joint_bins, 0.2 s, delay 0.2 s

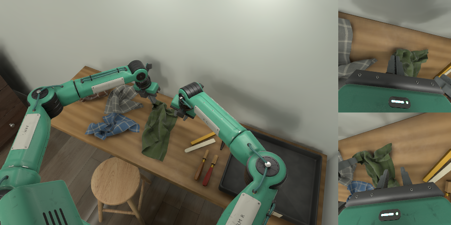R joints 96 13 -100 73 -82 69 -121, 704 32 81, 13 22 -97, 2 -98 -22, 34. L joints 86 34 -87 73 91 -75 39, 749 199 51, 15 -22 -96, 0 -98 22, 2. Torso joints 580. Base. Camera 133 -191 927, 53 26 -80, 44 -90 0

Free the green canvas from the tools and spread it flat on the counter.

125 123 129 117 129 128 122 80 127 129 129 129 129 129 127 0 128 128 128 128
